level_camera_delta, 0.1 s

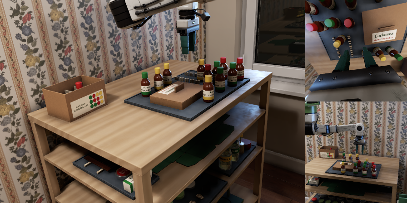R 127 249 1131, 0 100 0, -61 0 -79, 42. Base. Camera 412, -3 38 92, 100 8 0

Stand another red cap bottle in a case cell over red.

R562500520500500500500 B500500500
